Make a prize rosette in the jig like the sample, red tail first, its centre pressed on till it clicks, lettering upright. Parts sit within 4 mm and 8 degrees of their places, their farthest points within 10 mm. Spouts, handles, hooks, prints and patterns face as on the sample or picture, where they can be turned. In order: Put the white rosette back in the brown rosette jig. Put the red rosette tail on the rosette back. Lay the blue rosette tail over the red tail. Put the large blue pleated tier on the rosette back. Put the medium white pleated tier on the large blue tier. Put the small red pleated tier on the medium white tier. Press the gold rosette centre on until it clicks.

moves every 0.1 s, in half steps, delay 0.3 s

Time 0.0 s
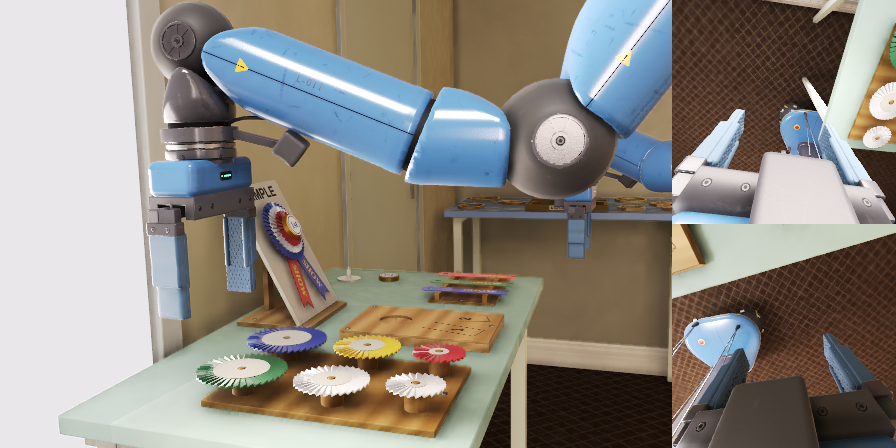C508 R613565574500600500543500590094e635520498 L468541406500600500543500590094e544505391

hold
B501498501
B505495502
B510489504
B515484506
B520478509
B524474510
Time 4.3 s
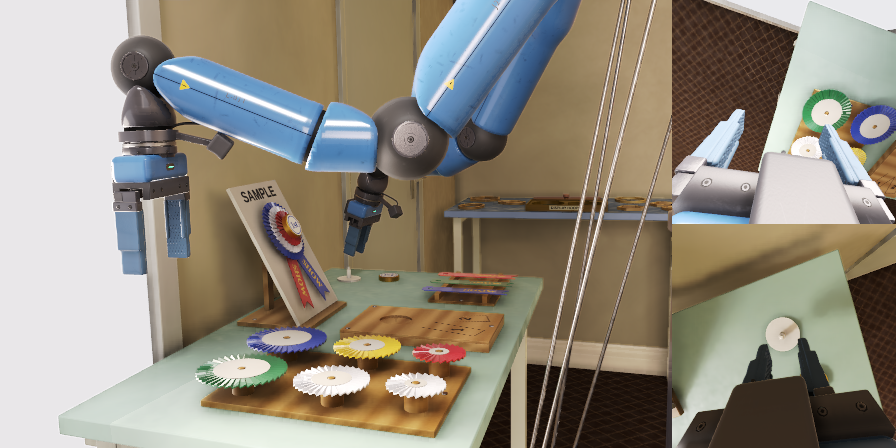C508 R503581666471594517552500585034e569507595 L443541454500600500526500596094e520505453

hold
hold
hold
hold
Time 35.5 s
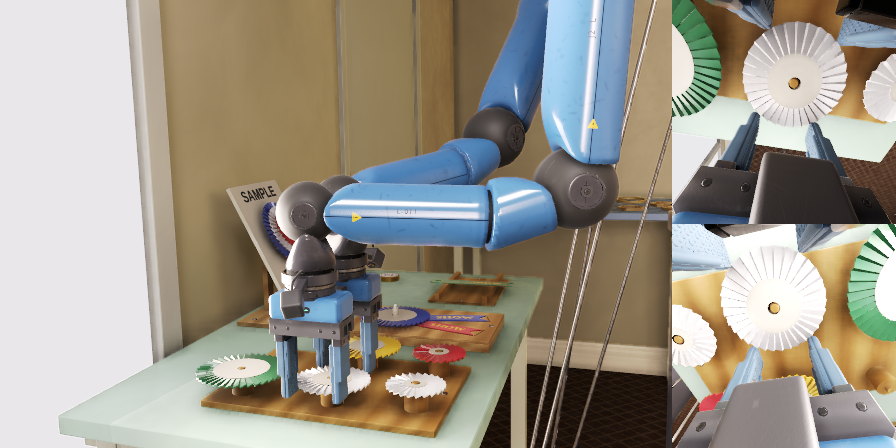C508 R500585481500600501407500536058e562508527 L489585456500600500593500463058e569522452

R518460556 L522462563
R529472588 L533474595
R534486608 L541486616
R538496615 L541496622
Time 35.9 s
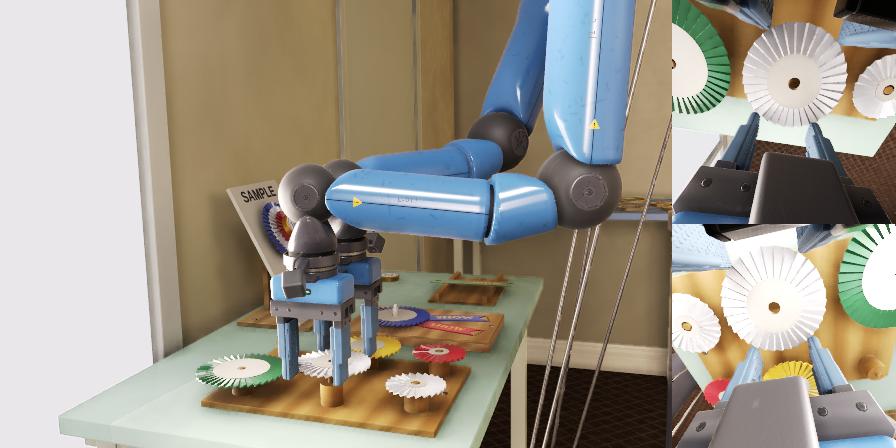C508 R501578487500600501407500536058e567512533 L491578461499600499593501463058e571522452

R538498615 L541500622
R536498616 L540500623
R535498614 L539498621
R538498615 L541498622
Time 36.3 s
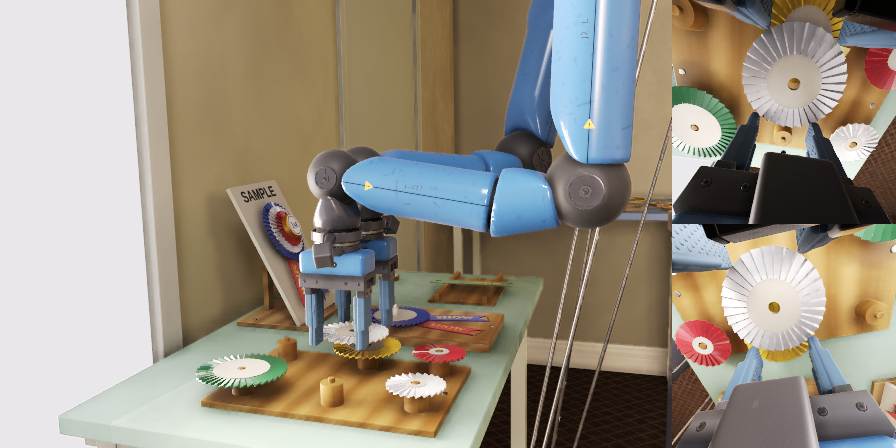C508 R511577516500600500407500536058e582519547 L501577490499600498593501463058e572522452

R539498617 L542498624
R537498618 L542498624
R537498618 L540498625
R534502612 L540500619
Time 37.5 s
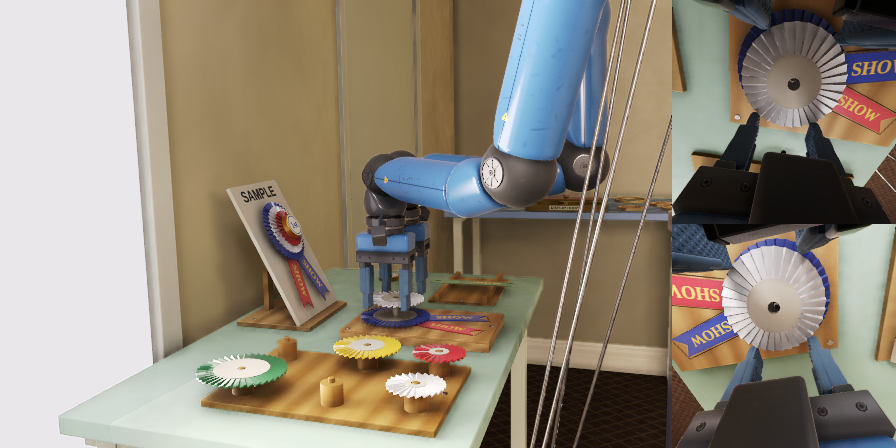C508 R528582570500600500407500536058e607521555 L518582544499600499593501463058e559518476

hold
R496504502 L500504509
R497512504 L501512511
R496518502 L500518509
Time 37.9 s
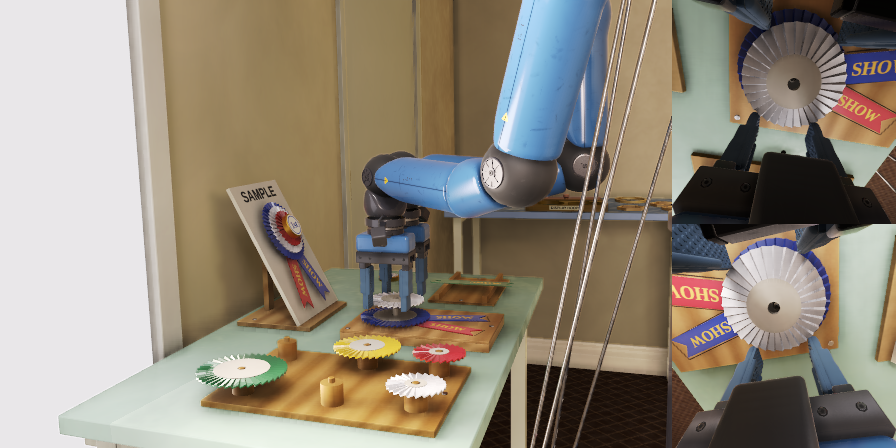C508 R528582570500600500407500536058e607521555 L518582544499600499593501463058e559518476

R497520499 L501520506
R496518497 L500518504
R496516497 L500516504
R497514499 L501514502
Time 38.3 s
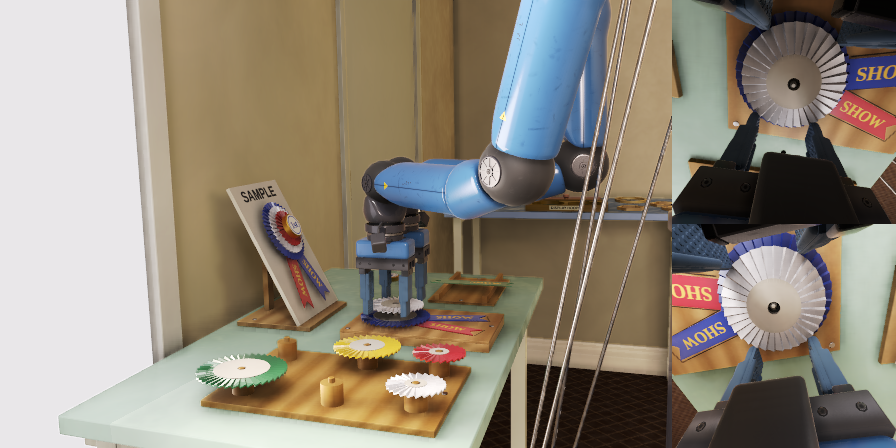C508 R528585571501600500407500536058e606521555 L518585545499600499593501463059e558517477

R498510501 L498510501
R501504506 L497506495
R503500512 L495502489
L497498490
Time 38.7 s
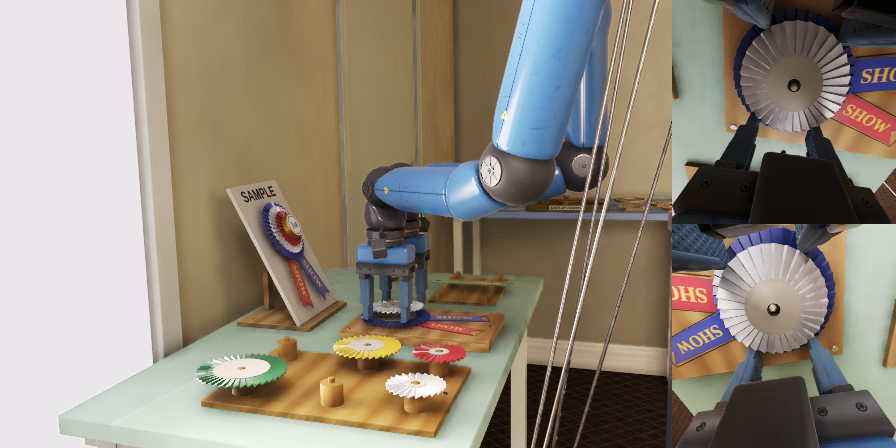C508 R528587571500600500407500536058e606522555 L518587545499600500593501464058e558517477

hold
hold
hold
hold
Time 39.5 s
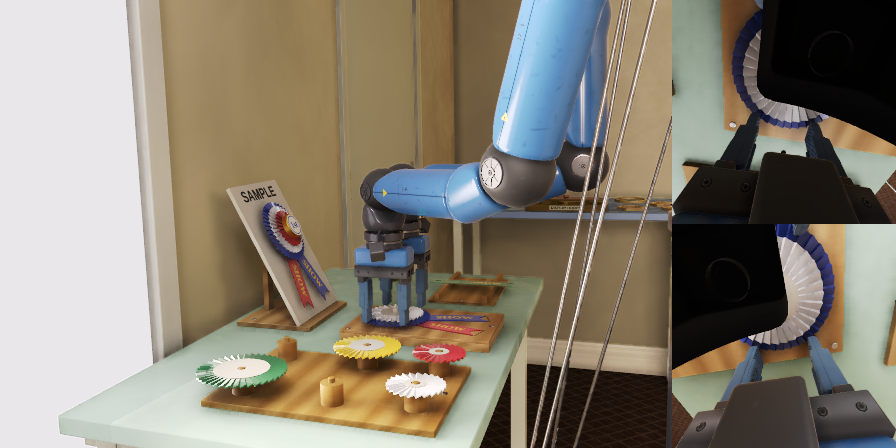C508 R529588573500600500407500537058e606522555 L517588544499600500593501463058e558518476

hold
R501480502 L500488500
R500460509500500500508 L502476499
R500456540 L505466491
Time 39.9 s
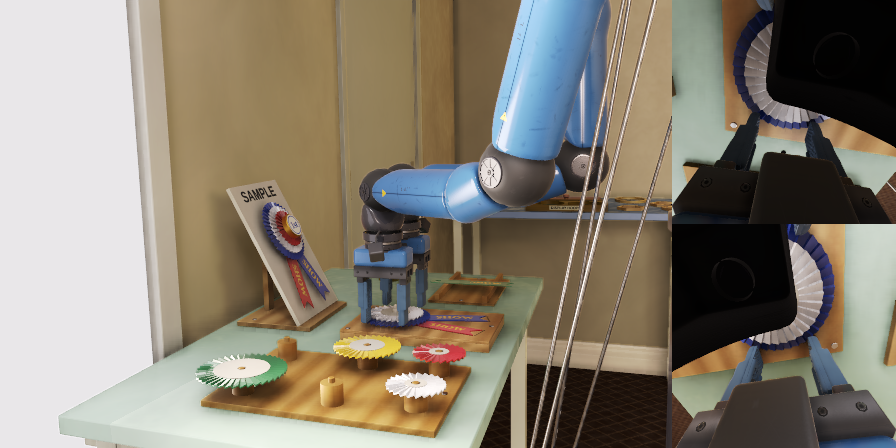C508 R529587573500600500407500537058e606522555 L517587544499600500593501463058e558517476

R499462576 L507460479499500498531
R499478603 L512466456
R499494618 L519478438500500500500
R501502622 L524490426
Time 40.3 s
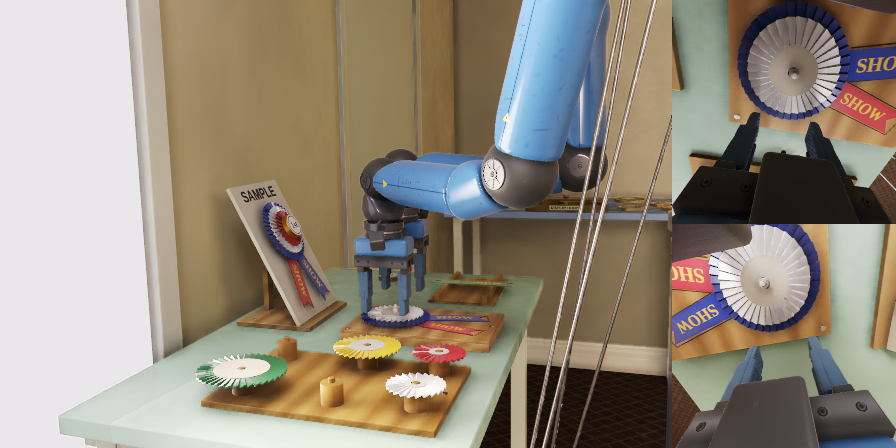C508 R528579581500600500407500537058e604522555 L518581542500600500593500463058e559518473

R499504623 L525496423
R499504623 L526498421
R499502623 L526500421
R499502623 L526500421
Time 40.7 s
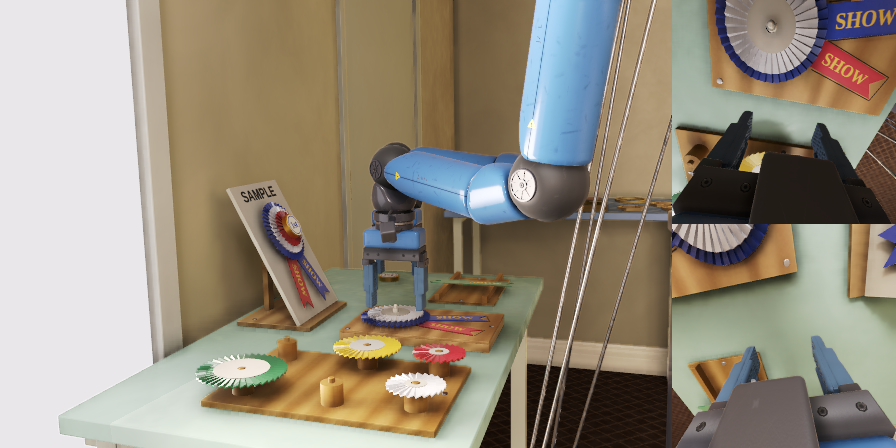C508 R528578608500600499407500537066e593521561 L523577526500600500593500463089e567521460

R499504623 L524500422
R499504623 L523500424
R499504623 L523500429
R499512612 L521502439
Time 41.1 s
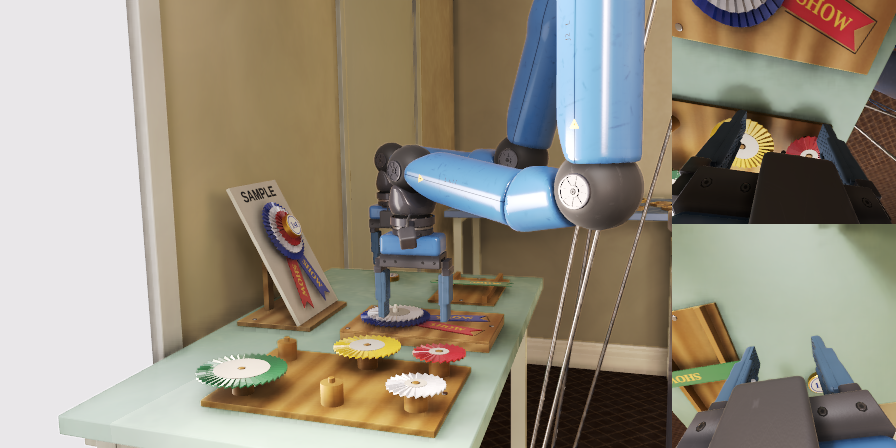C508 R528579638500600499407500537066e582518576 L529577507500600500593500463089e577521445

R499524594 L516504450
R498534556 L510508466
R500536522 L507510479
R499524503 L504506489
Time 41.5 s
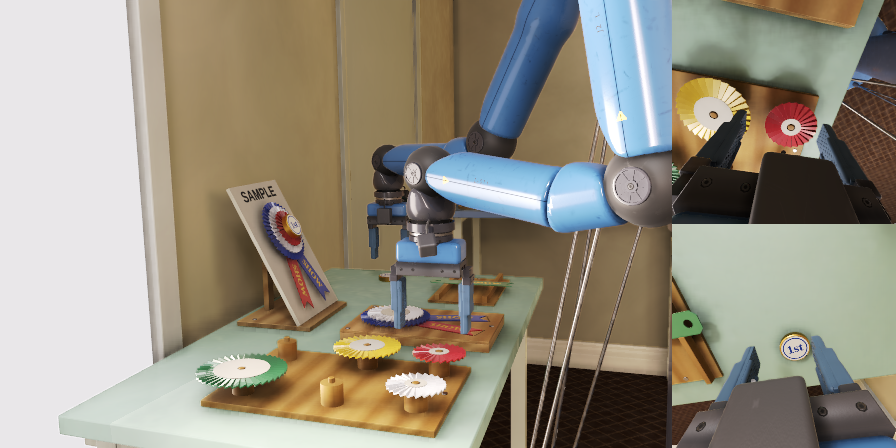C508 R528582659500600499407500537066e573508595 L533577495500600500593500463089e587519436

hold
R499500498
L500500500
L500502500
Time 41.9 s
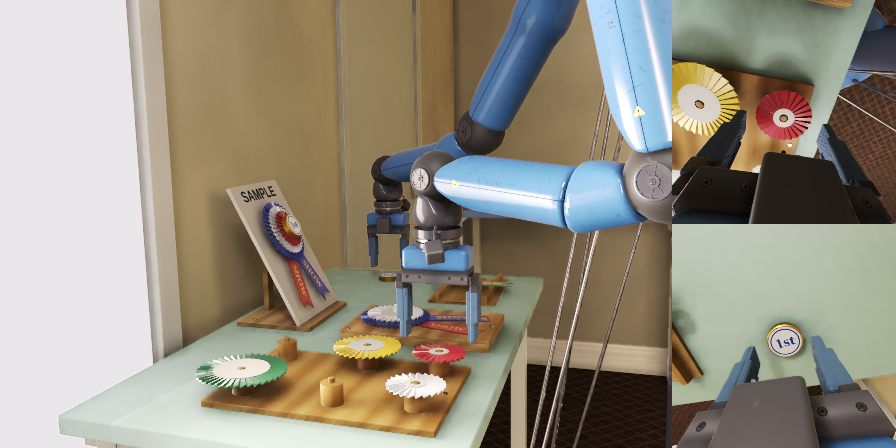C508 R528587662500600500407500537066e571506599 L534579492500600500593500463089e589518434

L500512500
L500524500
L500528500
L500526500
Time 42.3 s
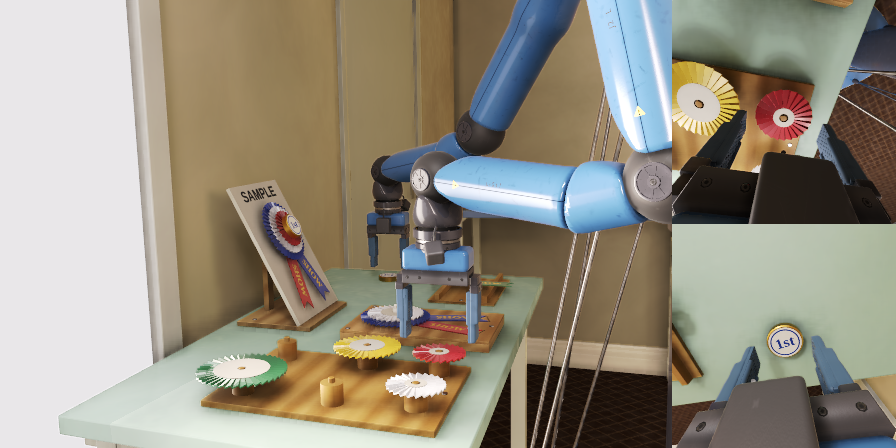C508 R528587662500600500407500537066e571506599 L534581492500600500593500463089e589518434

L500516500
hold
hold
L500498500500500500485
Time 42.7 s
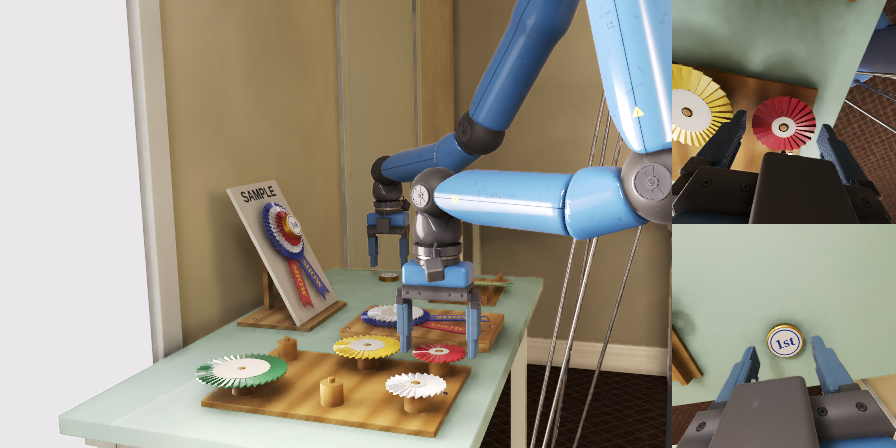C508 R528587662500600500407500537066e571506599 L534585492500600500593500463089e589518435

hold
hold
hold
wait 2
L502500499500500500496
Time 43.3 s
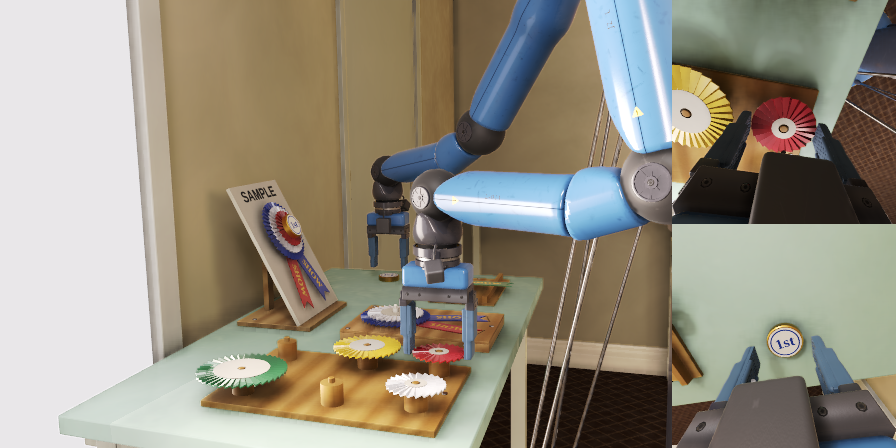C508 R528587662500600500407500537066e571506599 L534585492500600500593500463077e589518435

L500496500
L500480500
L499462507
L493460541
L486468580
L482482609
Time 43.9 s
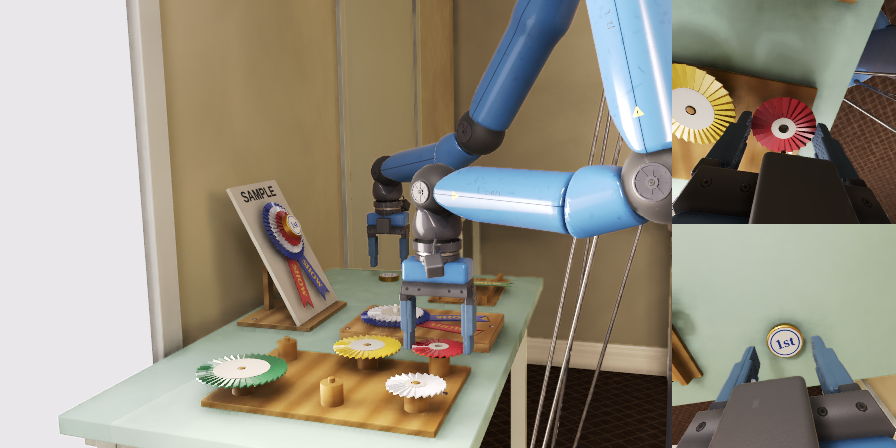C508 R528587662500600500407500537066e571506599 L534581493500600500593500463077e588518435

L481494621
L480498623
L481500622
L482500620
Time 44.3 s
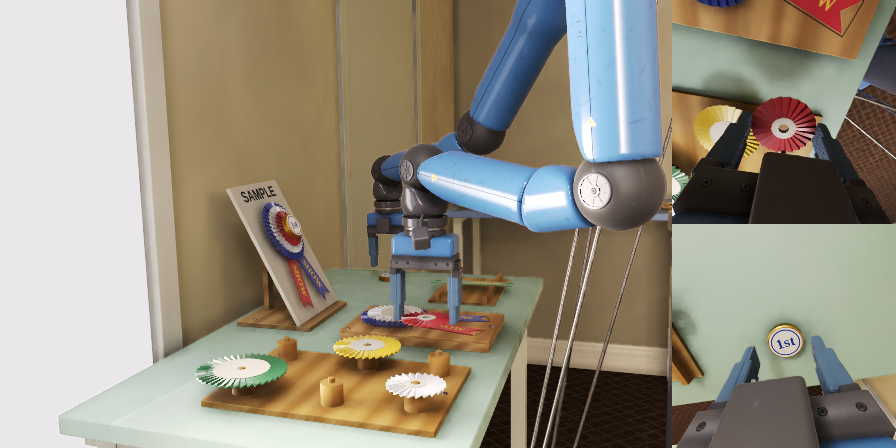C508 R528587662500600500407500537066e571506598 L530577514500600499593500463077e574522448

L482498620
L482502613
L484508599
L488518568
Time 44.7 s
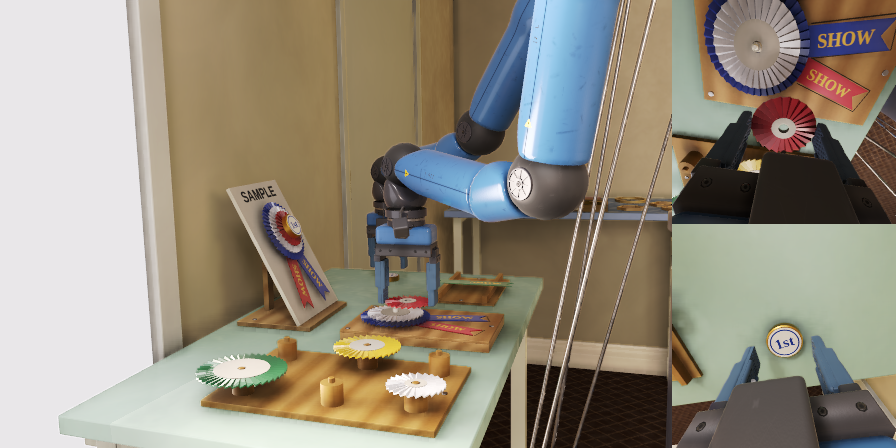C508 R528587662500600500407500537066e571506599 L526577542500600499593500463077e562519471

L494526534
L498518510
hold
L501500497
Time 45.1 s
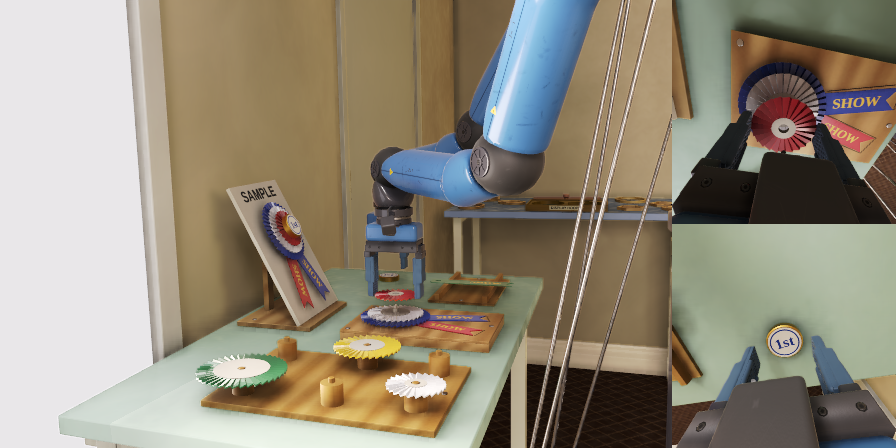C508 R528588662500600500407500537066e571506599 L523581558500600499593500463077e557514485

hold
hold
L500506500
L500512500
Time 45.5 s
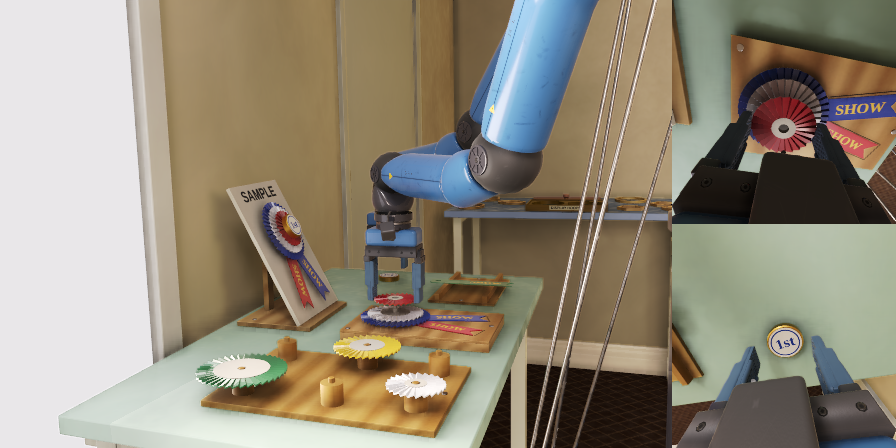C508 R528587661500600500407500537066e571506599 L523581557500600500593500463077e557514485

L500516500
L502516499
L502514499
L500512500500500500511
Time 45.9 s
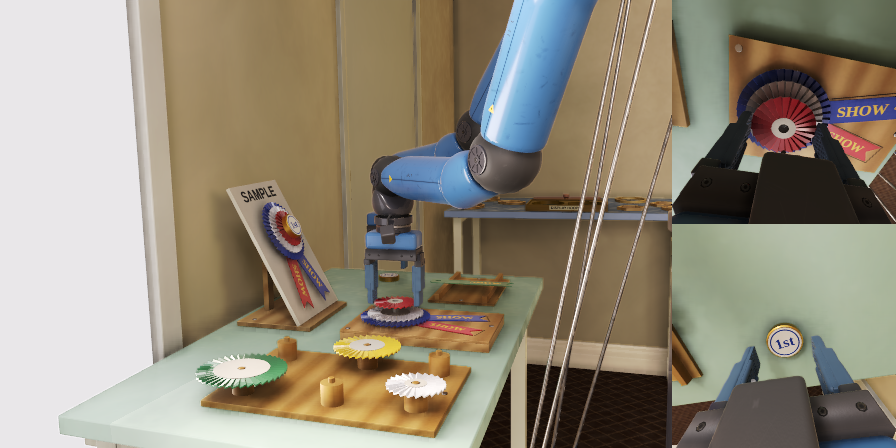C508 R528587662500600500407500537066e571506599 L523584558500600500593500463077e556514486

hold
hold
hold
hold
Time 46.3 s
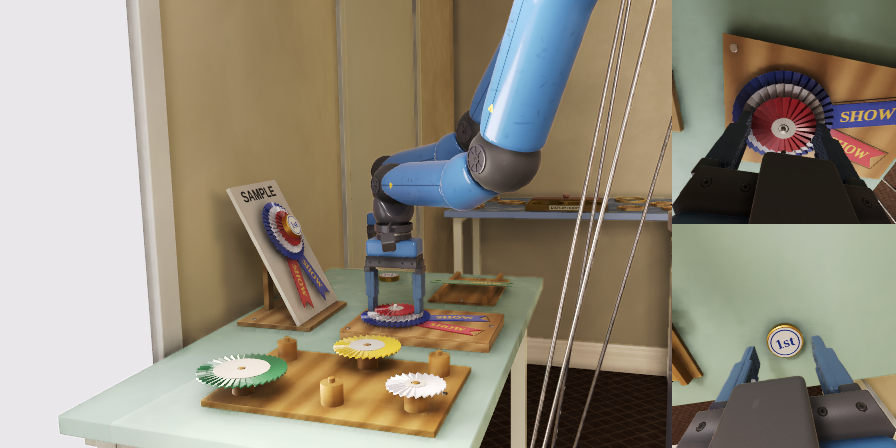C508 R528587662500600500407500537066e571506599 L523586558500600500593500463077e556514486

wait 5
L502500499
hold
hold
hold
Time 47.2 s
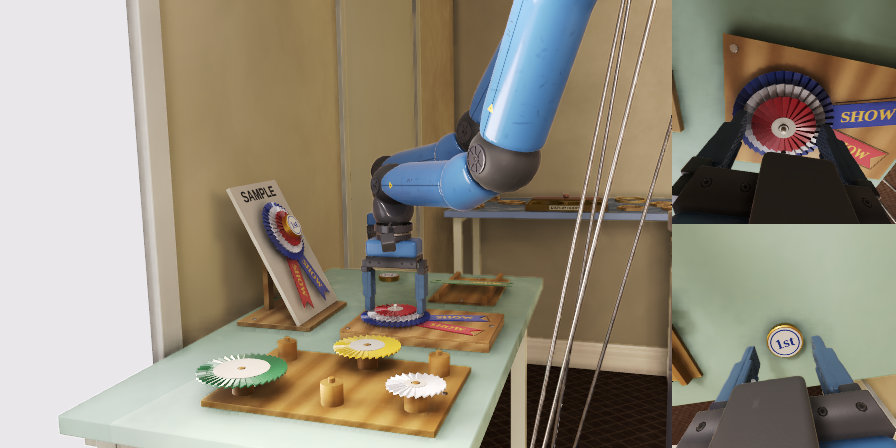C508 R528587662500600500407500537066e571506599 L523586558500600500593500463088e556514486

R500514500 L500482500
R498530501 L499462494
R498534501 L491452473
R500528500500500500460 L479454448
R502516499500500500460 L470462424
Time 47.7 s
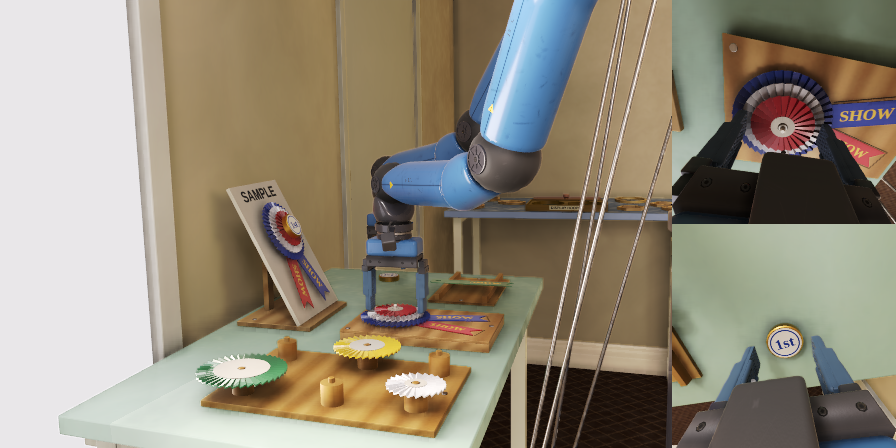C508 R528590662500600500407500537066e570505600 L523583558500600500593500463088e557514485

R500502500502500499460 L463472405
R499498498502500499460 L460478395
R499498498500500500490 L460480395
R500498500500500500490 L464484407
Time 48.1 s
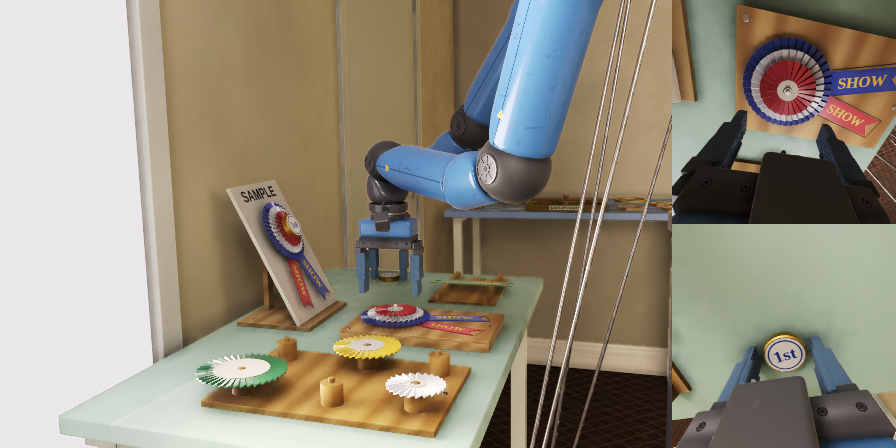C508 R528595662500600500407500537049e569503602 L517574542500600500593500463088e559518473

R501500502500500500490 L468486420
L476488441
L485492460
L492498479
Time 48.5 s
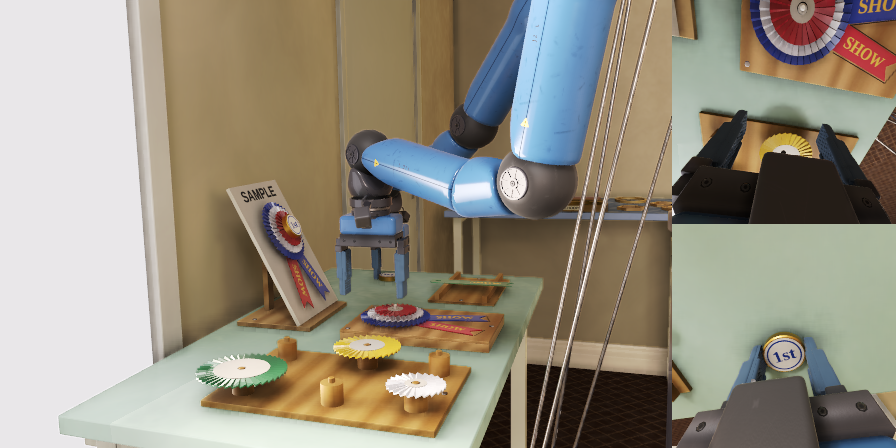C508 R528595662500600500407500537049e569503602 L510570523500600500593500463088e563521462

L497500493
hold
hold
hold
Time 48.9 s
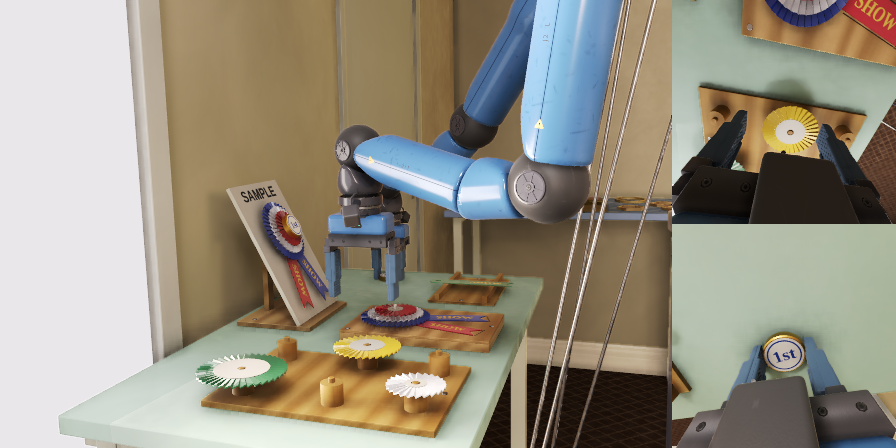C508 R528595662500600500407500537049e569503602 L507569515500600500593500463088e564521460

hold
R500476500
R499452498
R499432480500502500500
R500422458500510500500
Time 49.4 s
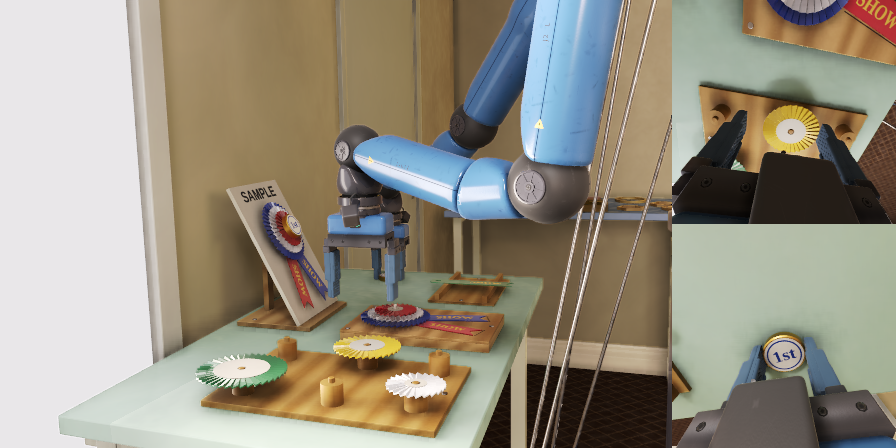C508 R528593662500600500407500537049e569504601 L507569516500600500593500463088e564521460

R497442421500534500500
R496472391498556501500
R494492374498564501500
R494498369497564499500
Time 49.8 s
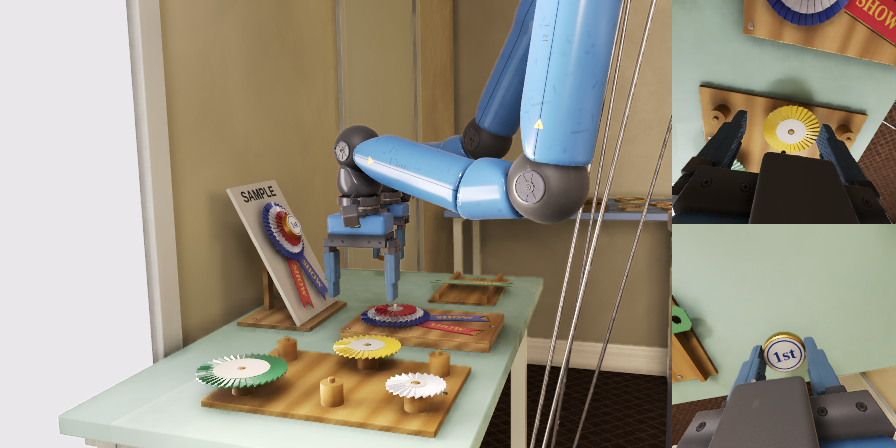C508 R527578649500600501415500553049e575512589 L507569516500600500593500463088e564521460

R494502369497562499500
R494502369498560501500
R494502369498562501500
R494502369498562501500
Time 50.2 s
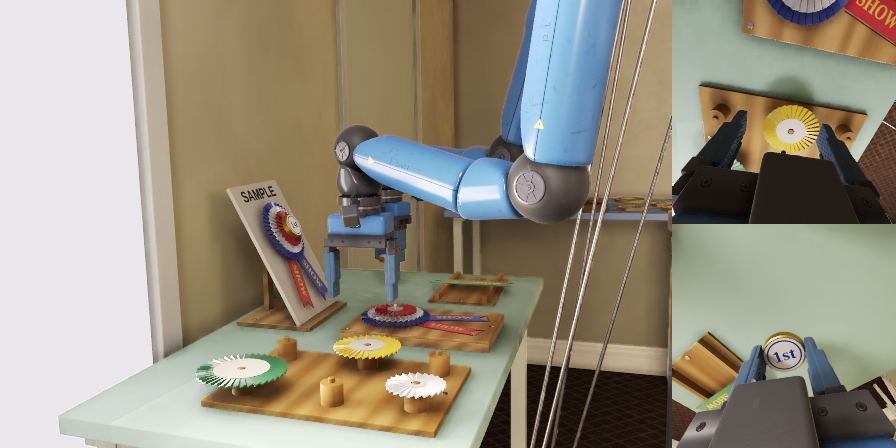C508 R526577621500600500449500586049e585519571 L507569515500600500593500463088e564521460

R496502368497562499500
R496502368497562499500
R494502369498560501500
R493502370498560501500
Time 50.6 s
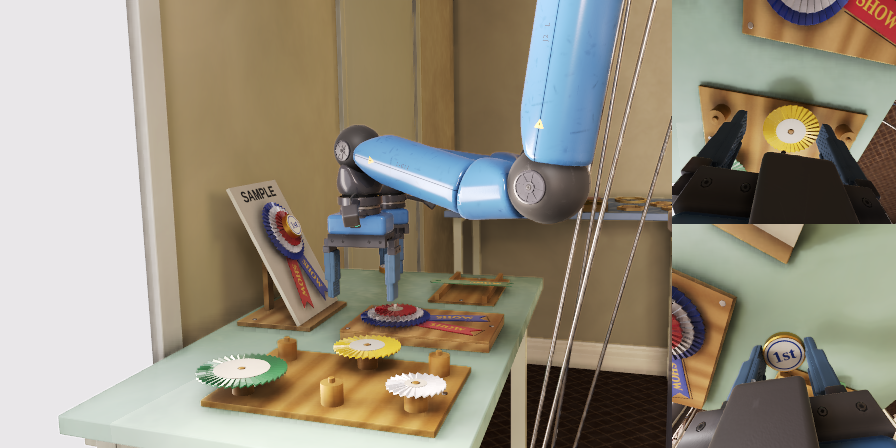C508 R525577593500600501493500600049e596522559 L507569515500600500593500463088e564521460

R495504380497562499500
R496508395497558499500
R497516426498536501500
R499522456498514501500
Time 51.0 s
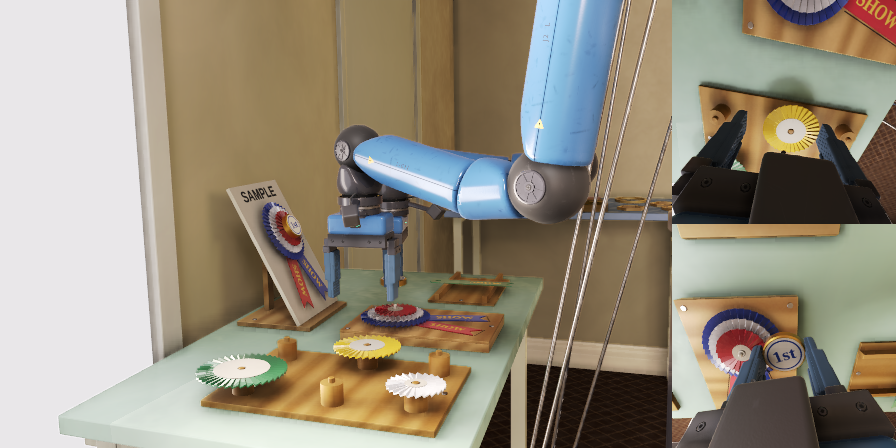C508 R524578569500600501532499595049e602522556 L507569515500600500593500463088e564521460

R499516480
R499504494
hold
hold
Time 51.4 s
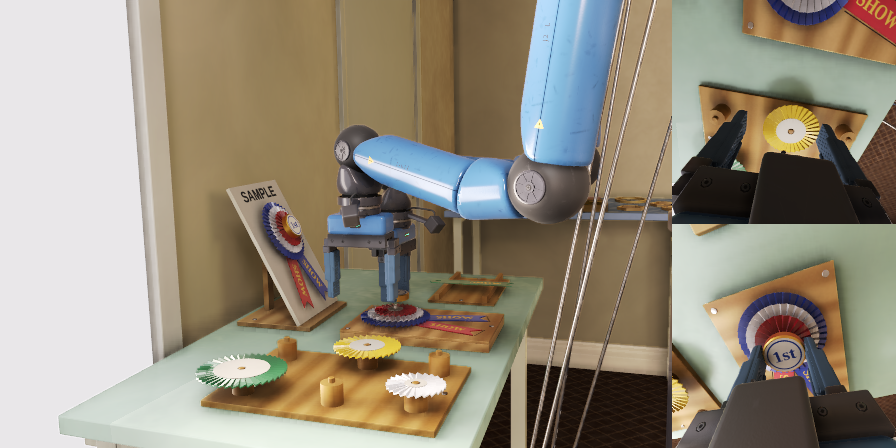C508 R523581557500600500548500588049e603522556 L507569515500600500593500463088e564521460

R502506499
R502512499
R500514500
R500512500
R500512500
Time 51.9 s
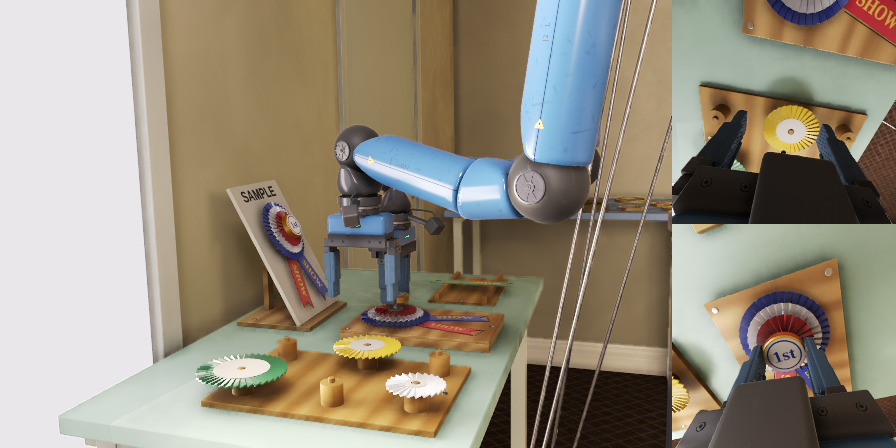C508 R523582557500600500548500588049e603522556 L507569515500600500593500463088e564521460

R500512500
R500514500
R500522500
R500528500
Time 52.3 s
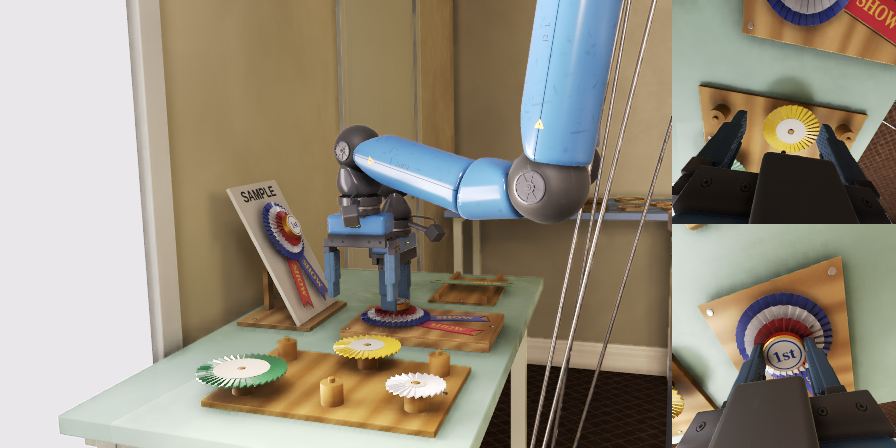C508 R523584557500600500548500588049e603522556 L507569516500600500593500463088e564521460

R500532500
R500534500
hold
hold
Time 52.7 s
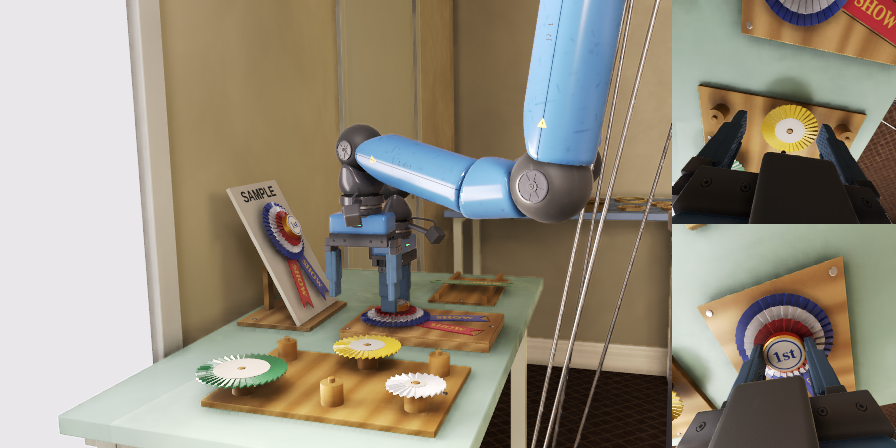C508 R523585557499600500548500588049e603521556 L508569515500600500593500463088e564521460

R502518499
R502506499499500498513 L495500503
R502502499
hold
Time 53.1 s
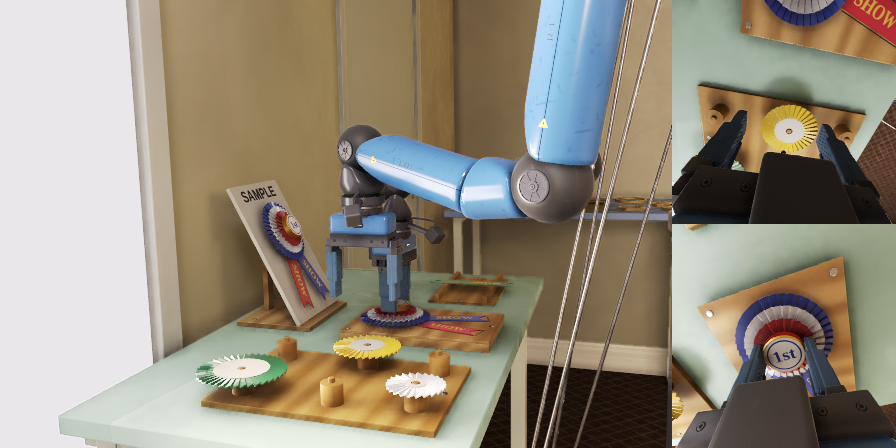C508 R523585557499600500548500588049e603522556 L508569515500600500593500463088e564521460

hold
hold
hold
R498496501
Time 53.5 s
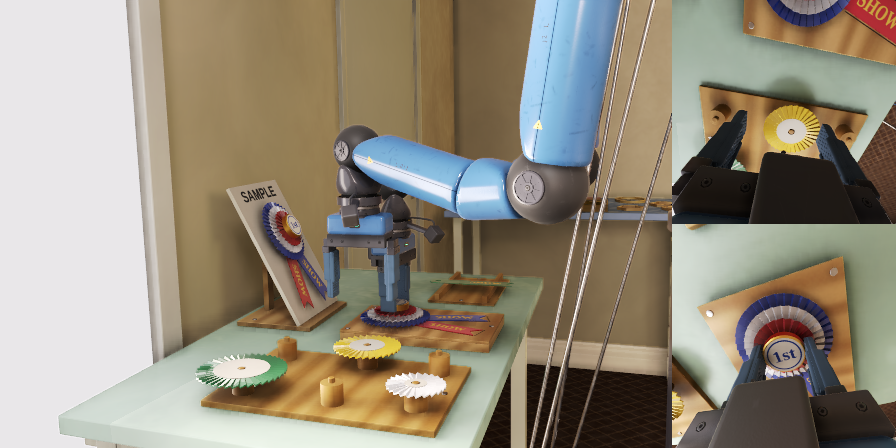C508 R523585557500600500547500588062e603522556 L507569515500600500593500463088e564521460

R498484501
R500466504
R508454525
R514448551
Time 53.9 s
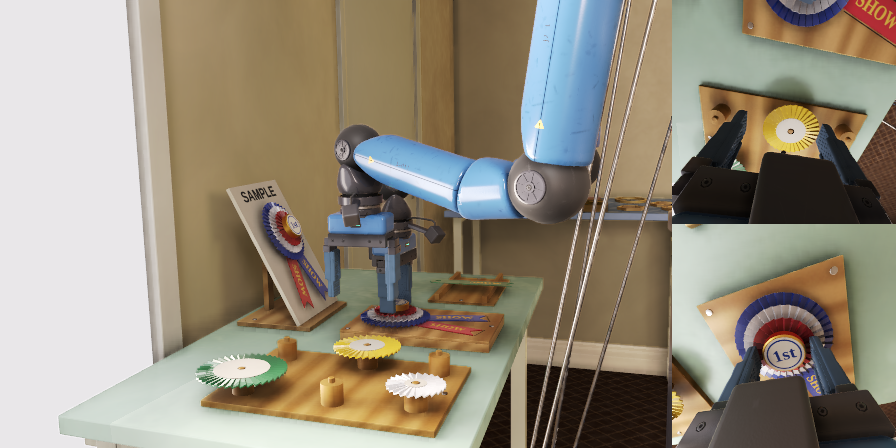C508 R523582557500600500548500588062e603522556 L507569516500600500593500463088e564521460

R517452576
R518458591
R519464591
R516468579
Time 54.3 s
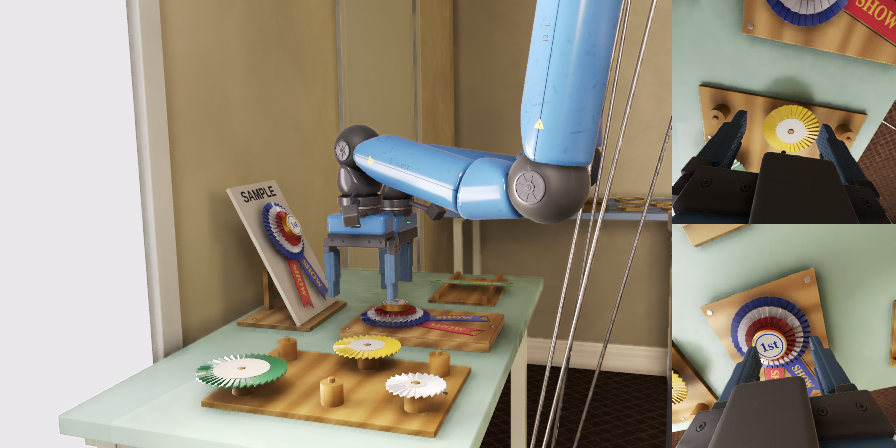C508 R526573568500600499548501588062e604522556 L507569515500600500593500463088e564521460

R511476559
R508486539
R505494520
hold
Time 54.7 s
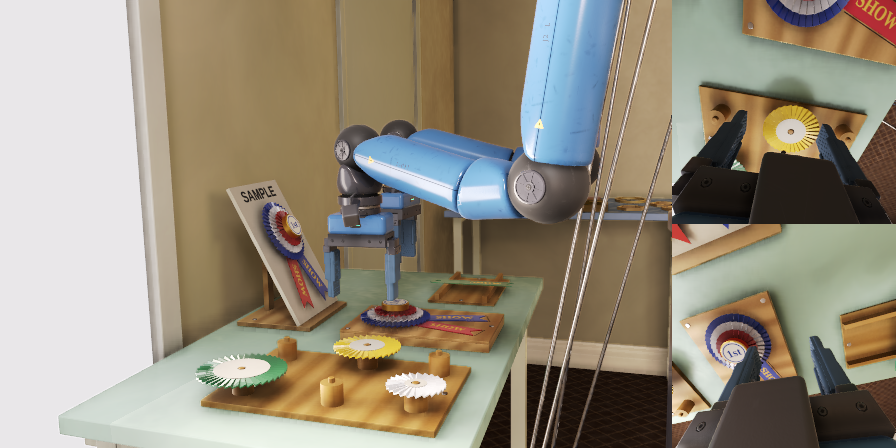C508 R529566585500600499547501588062e602522556 L507569516500600500593500463088e564521460

hold
hold
hold
hold
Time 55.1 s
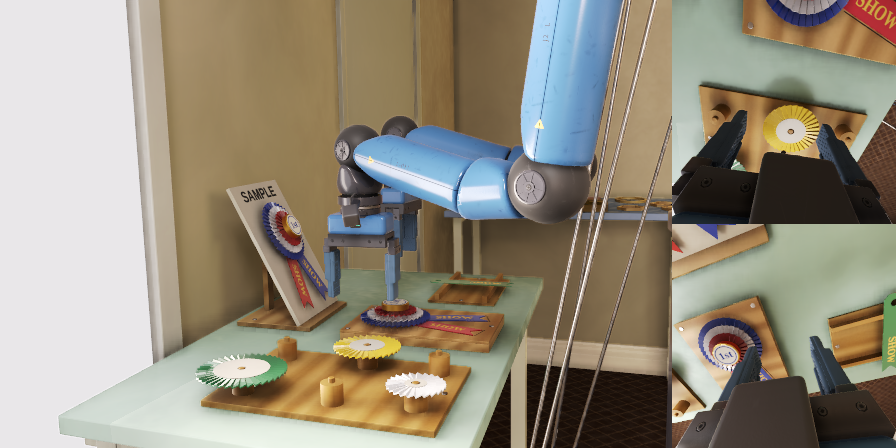C508 R530565587500600500547500588062e601522556 L507569515500600500593500463088e564521460

hold
hold
hold
hold
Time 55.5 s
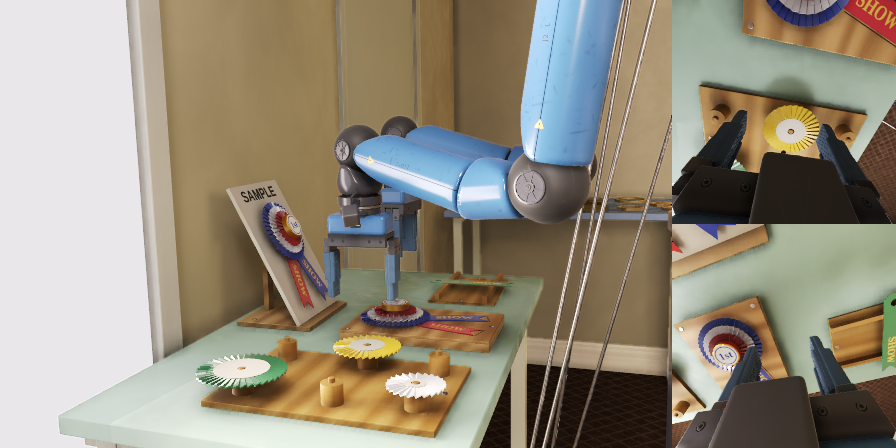C508 R530565587500600500548500588062e601522556 L507569516500600500593500463088e564521460

hold
hold
hold
hold
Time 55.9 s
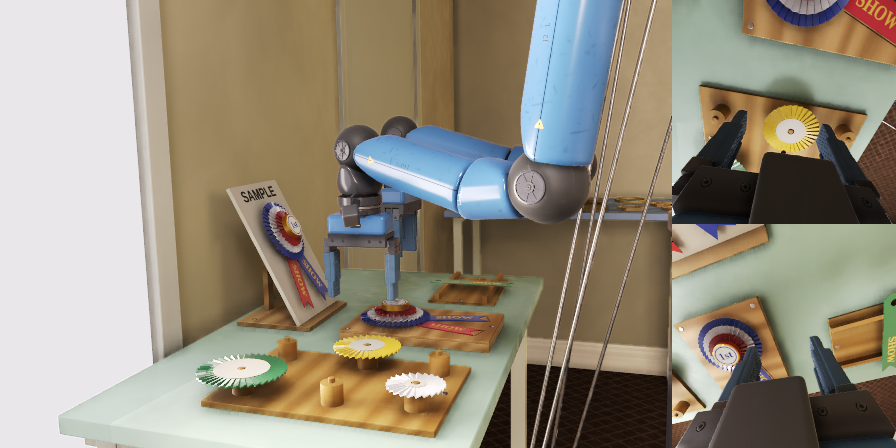C508 R530565587500600500548500588062e601522556 L507569516500600500593500463088e564521460

done
